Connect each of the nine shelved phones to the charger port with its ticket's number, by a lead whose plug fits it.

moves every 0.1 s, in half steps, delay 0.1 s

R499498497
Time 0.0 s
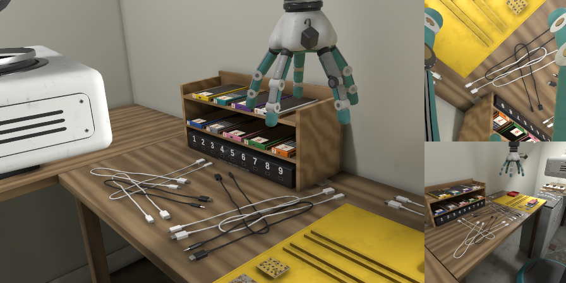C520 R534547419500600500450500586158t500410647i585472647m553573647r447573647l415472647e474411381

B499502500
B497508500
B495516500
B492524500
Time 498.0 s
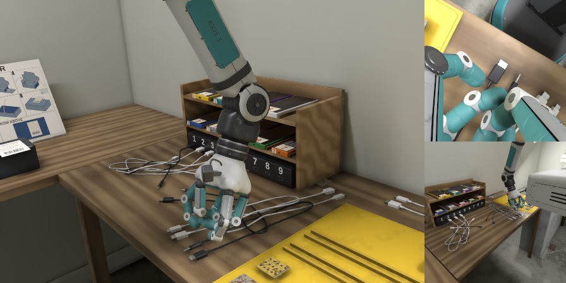C520 R490605417466589470471521594033t500470632i480507593m518524632r514501617l510492618e460461424

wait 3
Rm496494502
hold
Rm492490493
Rm492489491
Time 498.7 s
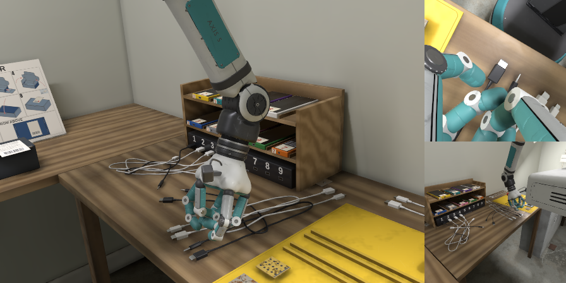C520 R490605417466589470471521594030t500470632i480507592m515520634r514501617l510492618e460461424

Rm492490491
Rm493490490
Rm493490490l505512488
Rm493491490
Rm492491490l505512488
Rm492491490r497488487
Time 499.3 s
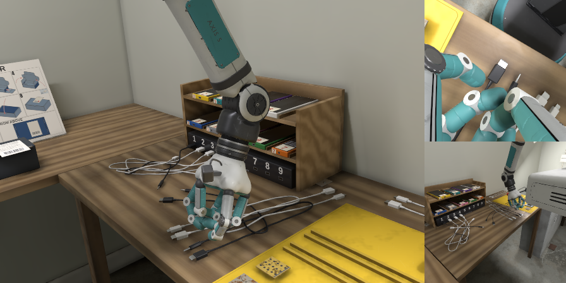C520 R490605417466589470471521594024t500470632i479507591m511513629r514501615l510491616e460461424

Rl505512488
Rm492491490
R499500497m496496496r499495495l503505495
R496510495502504501500
R490522492505506503500
R485532489507508504500m496496496l502505495
R484538487505508503500
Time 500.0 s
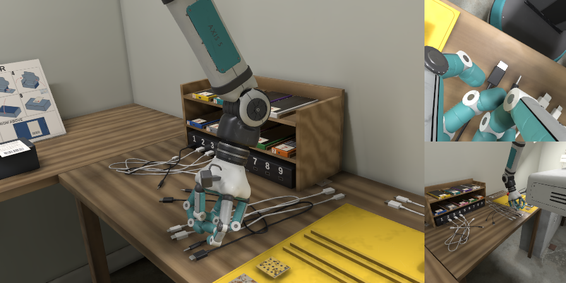C520 R489607416464589472473519594024t500470633i479507591m511513630r514501616l510490616e461463423

R490530490503504502500
R497520494
R503510490
R507504483498500499500
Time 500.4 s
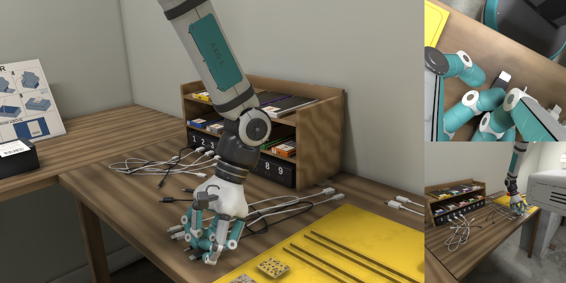C520 R487614414461589476476516596024t500470632i479507591m510512630r514501615l510490616e464469421

R509500484
R509498489498500499500
R507496495497500496500
R506494501497500496500
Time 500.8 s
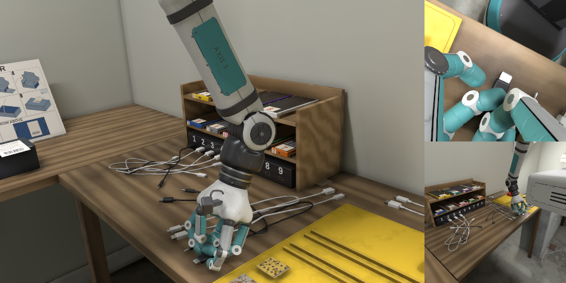C520 R489615411462589475476517596024t500470632i479507591m510512630r514501615l510490616e464470419

hold
R499498502498500499500
hold
hold
